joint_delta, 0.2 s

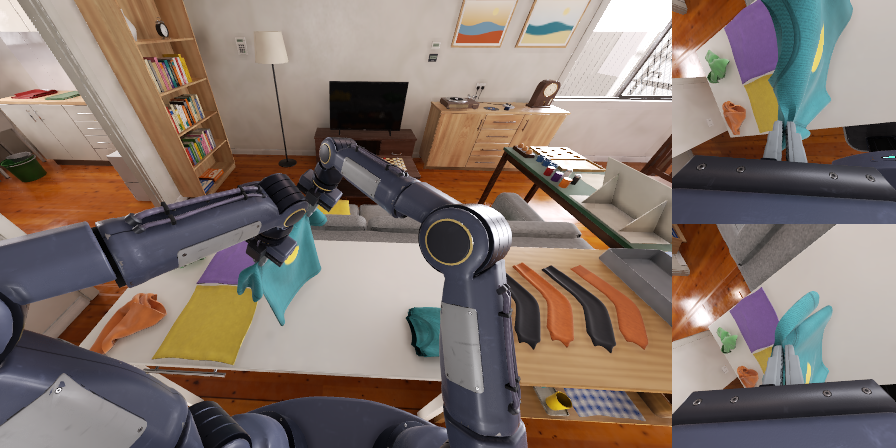R joints -29 49 6 52 -7 68 57, 578 116 1181, 18 41 -89, -36 -82 -45, 3. L joints -25 9 6 105 -44 86 17, 390 203 1180, 17 41 -89, -36 -82 -45, 5. Torso joints 574. Base. Camera 57 5 1596, 75 4 -66, 5 -100 0

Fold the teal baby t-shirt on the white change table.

R498540520443507525453497 L496509495496500524550502 B500500500
